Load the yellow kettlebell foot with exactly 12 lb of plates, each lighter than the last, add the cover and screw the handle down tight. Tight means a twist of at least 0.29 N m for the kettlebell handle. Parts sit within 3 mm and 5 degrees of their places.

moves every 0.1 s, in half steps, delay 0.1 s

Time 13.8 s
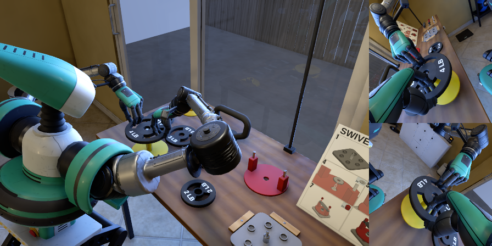C534 R476667477496600503420495559013t514537624i524565625m506565625r490543556l478542551e515607383 L444668499504600497419505559013t515464624i524436625m507435625r490457556l478458551e342638524

R499536497 L498536499e496510498
R496542498 L498542499e495510498
R496544498 L498544499e495514498
R496542498 L498544499e495516498
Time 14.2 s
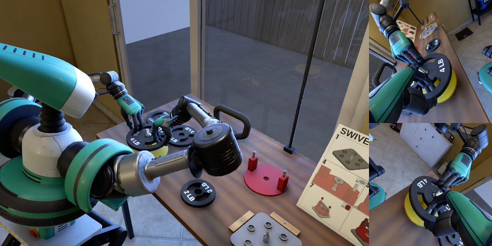C534 R476677477496600503420495559013t515537624i524565625m506565625r490543556l478542551e516609385 L444678499504600497419505559013t515464624i524436625m507435625r490457556l478458551e341641524

R496542498 L498542499e496516498
R498536499 L498536499e498512499
R498528499 L496530498e498510499
R498516499 L498518499
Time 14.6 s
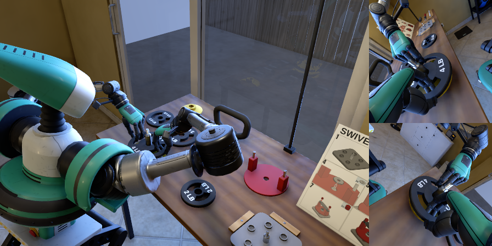C534 R476687477496600503419495559013t515537624i524565625m506565625r490543556l478542551e518612387 L444687499504600497419505559013t515463624i524436625m507435625r490457556l478458551e340644523

R496508498 L498508499
hold
hold
R498504499t502522491i498490496m500490495 L498504499t502479492i498509497m499510496
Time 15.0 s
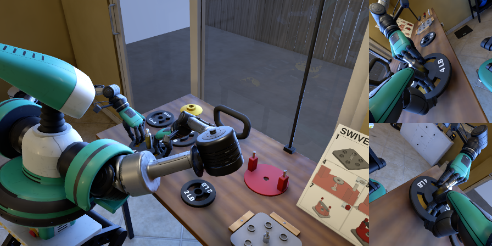C534 R476689477496600503420495559013t515537624i524565625m506564625r490543556l478542551e518612388 L444689499505600497419506559013t515463624i524436625m507435625r490457556l478458551e340645523

R498502499t501508498i499496499m500496499 L498502499t501493498i499503499m500504499
R498498499t500499500i500501500m500501500 L498500499t500501500i500499500m500499500
R498496499t500499500i501502501 L498498499t500501500i501499500m500499500
R498496499t500499499i500502500m500502500 L498496499t500502500i500498500m500498500
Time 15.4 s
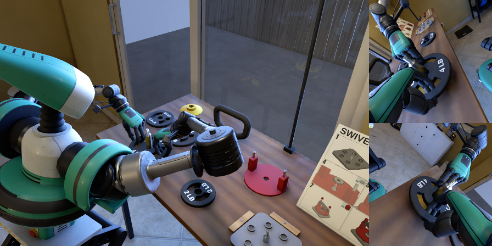C534 R476689477496600503420495559016t514535625i524566625m506565625r490543556l478542551e518612388 L444689499505600497419506559016t515465624i524435625m507434625r490457556l478458551e340645523

R499494497t500499499i500503500m500503500 L498494499t500502500i500498500m500498500
R499494497t500498500m500504500 L500494500t500503500i500498500m500497500
Rt500498500i500501500m500501500 Lt500502500
R500498500t500497500i500498500m500499500r500500501l500500501 L500498500t500505500m500499500r500502502l500501502
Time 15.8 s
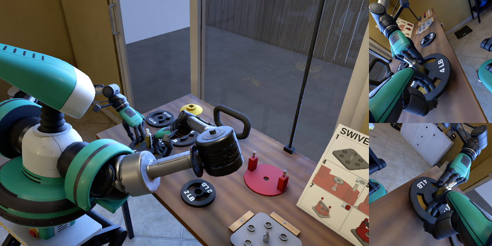C534 R475688477496600503420495559021t514532624i524569625m506569625r490543556l478542551e518612387 L444689499504600497419506559021t515468624i524432625m507431625r490457556l478458551e340645523

Rt501495500m500498500r500498503l500499504 Lt500505500i500501500m500502500r500503504l500501503
Rr500499503l501497504 Lm500503500r500502507l501503504
Rr500498506l500499504 Ll501501505
Rr500499504l500500502 Lr500501504
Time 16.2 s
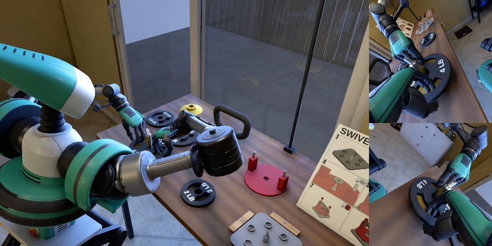C534 R476688477496600503420495559024t515528624i524566625m506567625r490542559l478540554e518612387 L444689499504600497419506559025t515472624i524433625m507433625r490460561l478461554e340645523

R501498498r500500502l500500502 L501496498r500500502l500500503
Rr500500502 Lm499501500r500500502
Rr500500502l501500502 Ll500500502
hold
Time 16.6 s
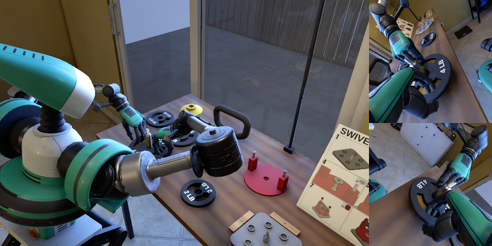C534 R476688477496600503420495559025t515527624i524567625m506567625r490541563l478540557e518612387 L444688499504600497419506559025t515473624i524433625m506433625r490460565l478461558e340644523

Rr500500502l501500502 Lr500500501
R498494499t500498500i500501500m500501500 L498494499t500501500i500499500m500499500
R498484499 L498484499502500501500
R500464500t500499500l500500501 L500466500
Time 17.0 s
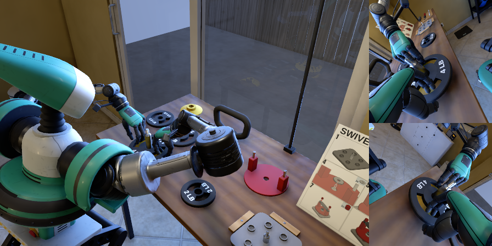C534 R475686477496600503420495559027t515526624i524567625m506568625r490541565l479539559e517612387 L444687499504600497419505559026t515473624i524432625m506433625r490460566l478461559e340644523

R500440500499500497500 L501444498501500503500
R500418500497500497500 L501422498501500503500
R500402500495498496500e483462490 L501404498503500503500e518458504
R511402500e484466491 L508396497502500505500e525452507
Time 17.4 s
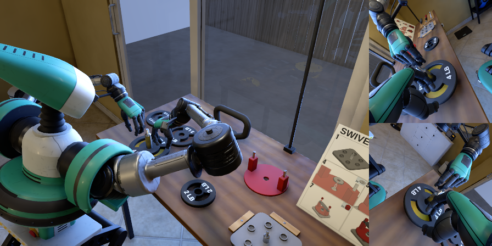C534 R476671477498600502419498559027t515526624i524568625m506568625r490541566l478540559e515607384 L444672499502600499419503559027t515474624i524432625m506432625r490460566l478461559e342638524

R531416499497498497500 L517398497502498505500e539452506
R558456497 L544422495
R585500496498500499500 L579458494501500503500
R600534497498500499500 L602488493
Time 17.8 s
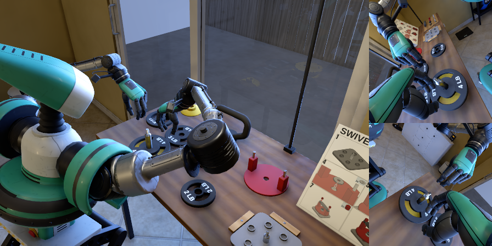C534 R486660476500600500419499558027t515526624i524568625m506568625r490541566l478540559e515606381 L452656498500600500419500558027t515474624i524432625m506432625r490460566l478461559e355631525

R605544496 L610500494
R603542495 L608508493e598488487
R602540493 L604520492
R602540493 L599534494
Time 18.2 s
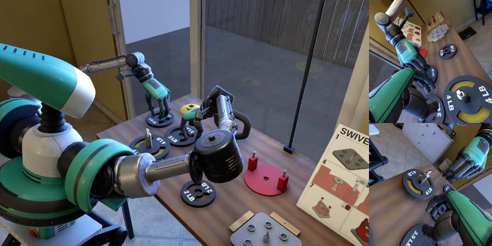C534 R508669475499600500419499558027t515526624i524568625m506568625r490541566l478540559e517612382 L475658496499600499419499559027t515474624i524432625m506432625r490460566l478461559e377629523

R603540496 L594552496501498498500
R602544497 L589564496
R598548496499498497500 L587570497
R581554495 L582572497e570524461
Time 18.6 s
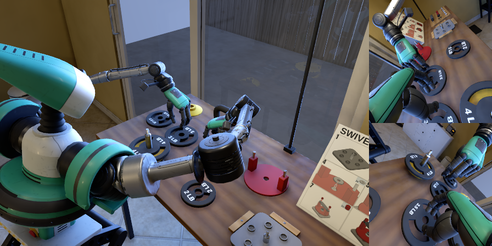C534 R530679473499600500418500558027t515526624i524568625m506568625r490541566l478540559e519617388 L494670495498600499419499558027t515474624i524432625m506432625r490460566l478461559e394634516

R554560496 L576576497
R529556498 L561578496503498497500
R511542500 L540576498
R502522501 L520562500
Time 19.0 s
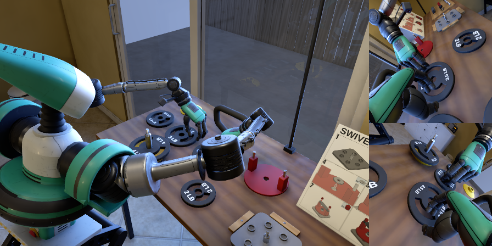C534 R538690473500600500418500557027t515526624i524568625m506568625r490541566l478540559e520621392 L507685493499600500418499557027t515474624i524432625m506432625r490460566l478461559e406640508

R498508499 L505544502
L502526501
hold
hold
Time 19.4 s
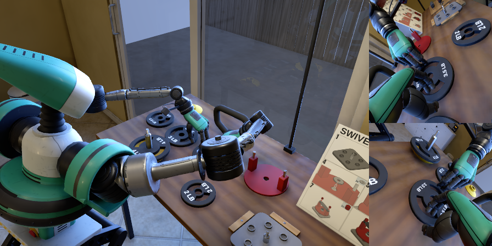C534 R538691473500600500418500557027t515526624i524568625m506568625r490541566l478540559e520622392 L508691494500600500418499557027t515474624i524432625m506432625r490460566l478461559e406643507

hold
hold
R497502501503500503500 L498502499497500497500
R499504502504498506500 L496506498496500494500
R499508502504498506500 L496508500496500494500
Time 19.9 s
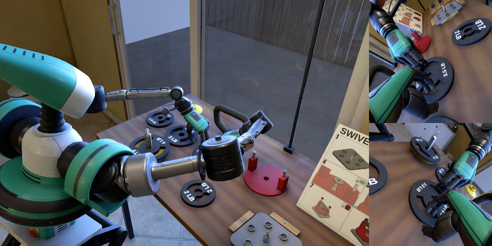C534 R538691473499600501418498557027t515526624i524568625m506568625r490541566l478540559e521623393 L508692493501600499418501557027t515474624i524432625m506432625r490460566l478461559e405644508

R499508502504500506500 L497508501496500494500
R498506499 L498510499
R500504500 L500512500
R500504500 L500512500
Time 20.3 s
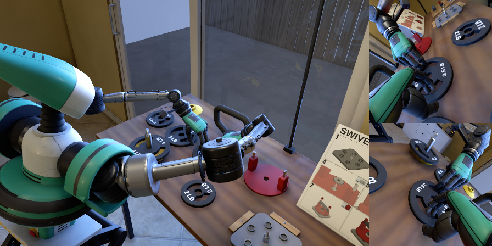C534 R537693473495600503418494557027t515526624i524568625m506568625r490541566l478540559e521624393 L508694493504600497418505557027t515474624i524432625m506432625r490460566l478461559e404647509

R500508500 L500512500
R498510499 L498510499
R498510499 L498510499
R500508500 L500510500
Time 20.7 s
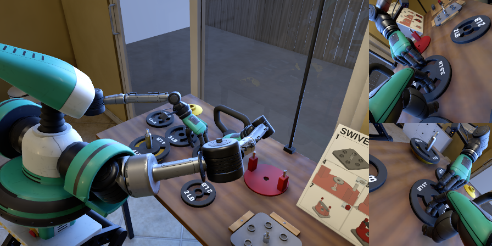C534 R537695473495600503418494557027t515526624i524568625m506568625r490541566l478540559e521625393 L508696493504600497418505557027t515474624i524432625m506432625r490460566l478461559e404648509

R500506500 L500508500
R500504500
Rm500501501 Lm501500500
Lt501501500
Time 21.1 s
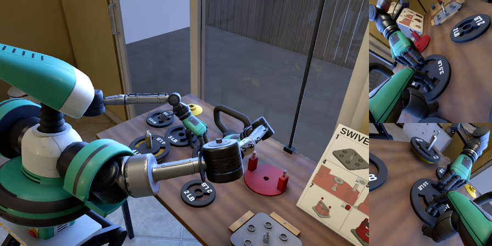C534 R537696473495600504418494557027t515526624i524568625m506567625r490541566l478540559e521625393 L508697493505600497418506557027t515474624i524432625m507432625r490460566l478461559e404648508

hold
R500504500t500502500i500498500m500499501 Lt500498500i499502500
R500506500t500505500i500496500m500496500 Lt500496500i499504500
Rm500495500
Rt500504500i500496500m500495500 L500506500t500496500i500499500
Rt500504500i500496500m500495500 Lt500496500m499500500
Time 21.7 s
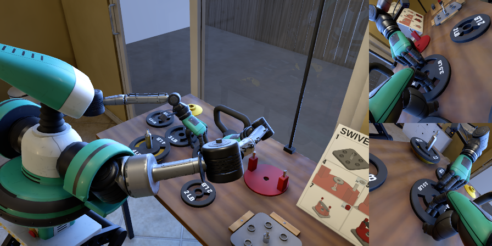C534 R537696474495600504418494557018t515530624i524564625m506563625r490541566l478540559e521625393 L508697493505600497418506557024t515472624i524433625m507432625r490460566l478461559e404648508

Ri499500500m500501500 Lt500496500
Rt500504500i500501500 Lt500496500
Rt500505498i499497499m500496498 Lt500495500
Rt502516494i499489497m499490496r500500498l501500498 Lt500495500
Rt503525490i498484495m499484494r500500497 Lt500494500
Rt503528488i498484494m499484493l501500497 Lt500493499
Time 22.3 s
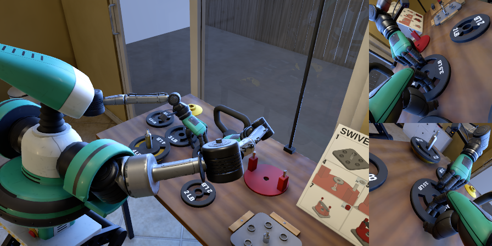C534 R537696473495600503418494557014t515533624i524562625m506562625r490541565l479540558e521625393 L507697493504600497418505557023t515469625i524432625m506431626r490460566l478461559e404648508

Rr500500497 Lt500493499
Rr500500497l500500498 Lt500493499
Rl500500498 Lt500495500
Rr500500497l500500498 Lt500496500
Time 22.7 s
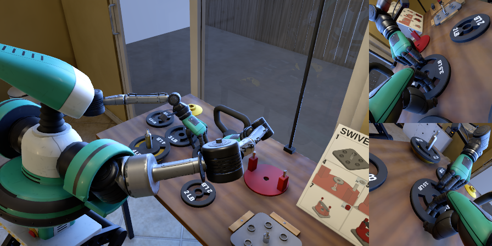C534 R537696474495600503418494557013t515534624i524562625m506561625r490541561l479540556e521625393 L507697493504600497418505557017t515464625i524432625m506431625r490460566l478461559e404648508

Lt501490496i499505499m500505498r500500499
Rr500501497l500501498 Lt503479491i499510498m500511496r500500497l501500498
Lt504471485i498515495m500516493
Lm500515495r500500497l501499497
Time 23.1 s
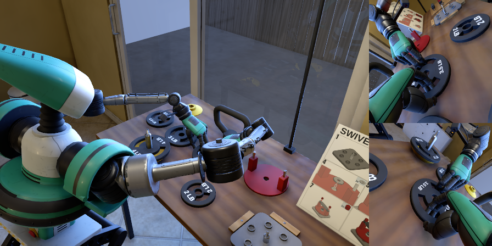C534 R537696474495600503418494557013t515534624i524562625m507561625r490541558l478540553e521625393 L507697494505600497418505557013t515461624i523434625m506433625r490460563l479461558e404648508

Rr500501498l500501498 Li498514496r500500497
R503498499 L501496498l501500498e500490500
R503488499 L501486498r500500497l500500498
R503468499 L501468498
R501444498 L499444497t504473487r500499497l500500498
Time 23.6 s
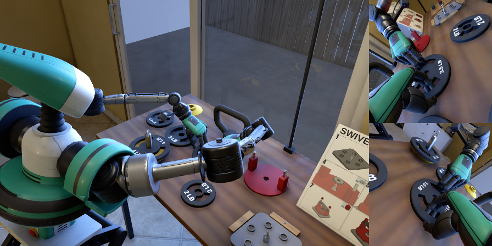C534 R538695473495600503418495557013t515534624i524562625m507561625r490542556l478541551e521624393 L508697493504600497418505557013t515461624i523434625m507433625r490460560l479460555e404647509

R496420498 L496422498
R495406498 L495408498m499515493r500499498l500499498
R496404498 L496404498e504454500
R498408499 L498406499500502500500e506454496
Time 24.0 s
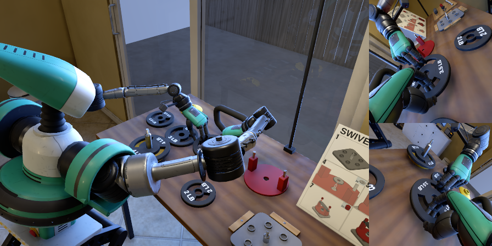C534 R538680473496600503418495557013t515534624i524562625m507561625r490542556l478541551e520619390 L508681493504600497418505557013t515461624i523434625m507433625r490459558l478459553e404639509

R497410501 L498410499t503473487m499515494r500499499l500499499e508456492
R497410501500502500500 L496410500e506458492
R489410500e495482498 L487412499e497458497
R475420498 L475420498r499499499e484464506
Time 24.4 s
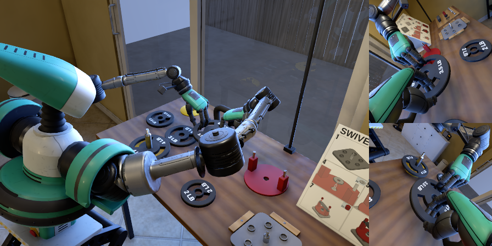C534 R538662474496600503419494558013t515534624i524562625m507561625r490542556l478541551e518614390 L508664494504600497419505558013t515461624i523434625m507433625r490458557l478458551e405630508

R450446500 L449444501e456480529
R427470502 L426472504e431496546
R412490505 L414492506e421506550
R412496505 L412500505e421510544
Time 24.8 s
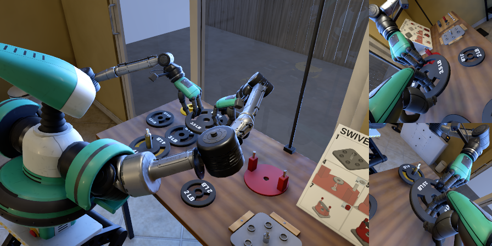C534 R526654474496600503419495558013t515534624i524561625m507561625r490542556l478541551e517612385 L497655494504600498419505558013t515461624i523434625m507433625r489457556l478458551e393628516

R413502503 L413504503e417512538
R414502501 L414504501e418510531
R412504500 L413504503e423512525
R413502503 L415504504e421512520
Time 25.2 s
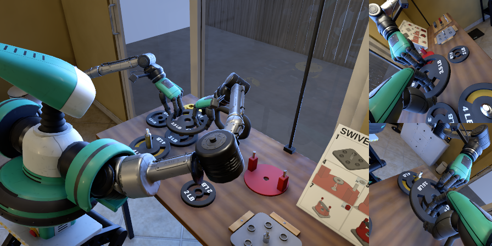C534 R509655476496600503419495558013t515534624i524561625m507561625r490542556l478541551e517612381 L479657496505600498419505558013t515461624i523434625m507433625r489457556l478458551e376631523

R413504503 L415506504498502499500e419510514
R414504501 L413508503e419512510
R416502502501502503500 L416504502e419510505
R418504503 L418506503e423510501
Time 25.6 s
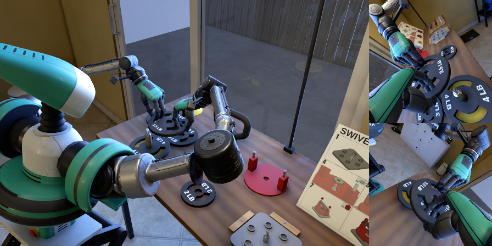C534 R491657477496600503419495558013t515534624i524561625m507561625r490542556l478541551e516610381 L462659497505600497419506559013t515461624i523434625m507433625r489457556l478458551e359633526

R428502500 L429504503
R439500499 L440502502
R459498499 L459500499
R474496499 L475498498
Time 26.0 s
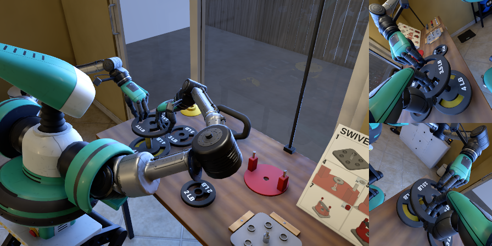C534 R477659477496600503419495559013t515534624i524561625m507561625r490542556l478541551e515607382 L448660498505600497419506559013t515461624i523434625m507433625r489457556l478458551e346635525

L487496499
R496494498 L496496498
hold
hold
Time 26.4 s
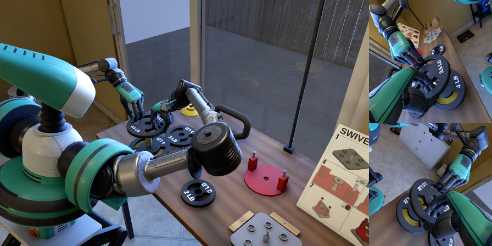C534 R475659478495600503419495559013t515533624i524561625m507561625r490542556l478541551e515607383 L446661498505600497419506559013t515461624i523434625m507433625r489457556l478458551e345635525

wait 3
R496492498 L497494497
hold
Rt504528487i497486495r499501500
hold
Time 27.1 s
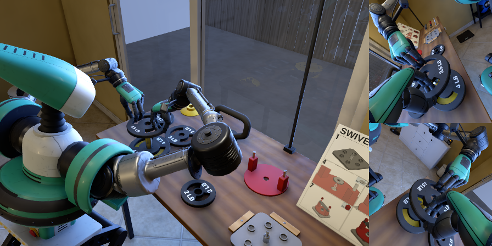C534 R475659478495600503419494559013t515533624i524561625m507561625r490542556l478541551e515607383 L445661498505600497419506559013t515462624i523434625m507434625r489457556l478458551e345635525

hold
R496498498 L496498498
R494502499 L496502500
R494512499 L494512499
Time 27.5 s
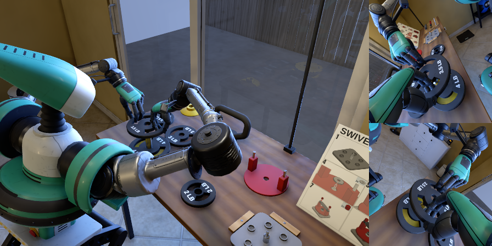C534 R475660478495600503419494559013t515533624i523561625m507561625r490543556l478541551e515607383 L445662498505600497419506559013t515462624i523434625m507434625r489457556l478458551e344636525

R496518500 L496520500
R496524498 L496526498
R498526499 L498526499
R499530497 L499530497
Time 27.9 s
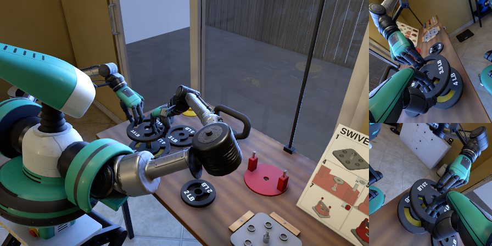C534 R474666478495600503419494559013t515533624i523561625m507561625r490543556l478541551e516609384 L445668499505600497419506559013t515462624i523434625m507434625r489457556l478458551e343638524

R499532497 L499534497e496508498
R497534497 L498538499502500501500e496508498
R498538499 L498540499e495512498
R498540499 L496542498e495516498
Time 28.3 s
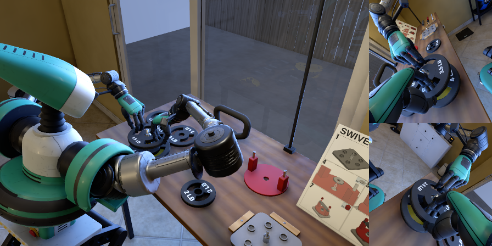C534 R474675478495600503419494559013t515534624i523562625m507561625r490543556l478541551e517611385 L445677499504600497419505559013t515462624i523434625m507434625r489457556l478458551e342641524

R498540499 L498540499t502473488i499513496m498514494e496514498
R498534499 L498536499e498512499
R499526497 L498526499e498510499
R498516499 L498516499e498506499
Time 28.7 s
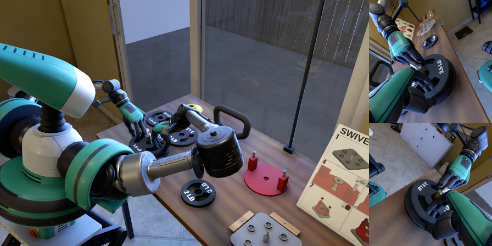C534 R474684478495600503419494559013t515534624i523562625m507561625r490543556l478541551e518613387 L445685498504600497419505559013t515462624i524434625m505434625r489457556l478458551e341644524

R498508499 L498508499e498502499
L498504499
hold
hold
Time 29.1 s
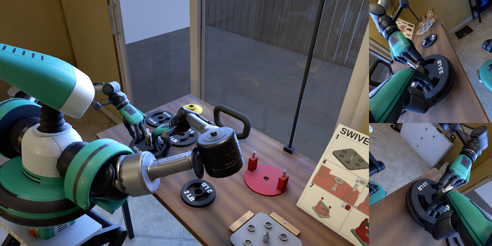C534 R474685478495600503419494559013t515533624i523561625m507561625r490543556l478541551e518613388 L445686498505600497419506559013t514462624i524435625m505434625r489457556l478458551e341644523

R498502499t502515495i499493498m499493497 L498506499t501486495i499506498m500507498
R498500499t500501500i500500501m500499500 L498504499t500499500i500500501m500500501
R498498499t500499500i500501500m500501500 L498502499t500501500i500499500m500499500
R500496500t500499500i500502500m500502500 L498500499t500501500i500498500m500498500
R500494500t500499499i500502499m500502499 L498498499t500502499i500498499m500498499
R500492500t500498500i500503500m500503500 L498496499t500502500i500498500m500497500
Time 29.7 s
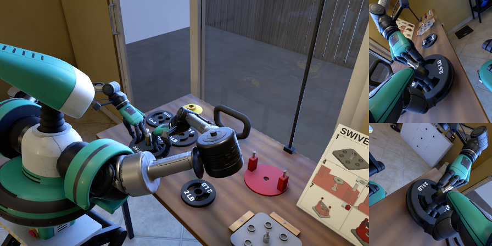C534 R474685478495600503419494559018t514531624i523563625m506563625r490543556l478541551e518613388 L445686498505600497419506559017t514464624i524432625m505432625r489457556l478458551e341644523

Rt501497500i500503500m500504500 L500494500t500503500i500498500m500497500
Ri500502500m500503500 L500496500r500500501
R501498498r500499502l500500502 Lt501507500i500501500m501500500r501502503l500501501
Rt500499500r500498506l500499503 Li500502500m501502500r500502506l501503504
